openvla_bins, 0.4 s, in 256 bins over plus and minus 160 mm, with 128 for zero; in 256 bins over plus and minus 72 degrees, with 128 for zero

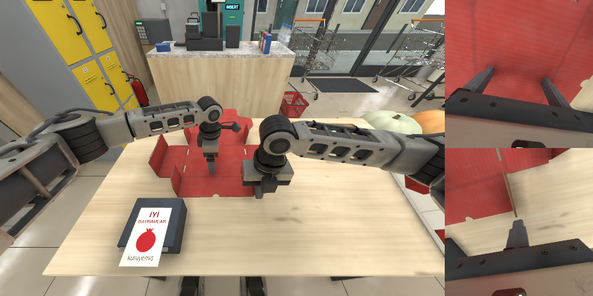R 104 130 421, 0 74 67, 100 -2 1, 0. L -37 42 560, 0 71 71, 1 71 -71, 100. Base. Head 0 45. Camera 440, 0 -71 -71

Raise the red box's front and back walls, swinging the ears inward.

128 104 129 128 128 128 1 128 128 128 128 128 128 232 128 128 128 128 128
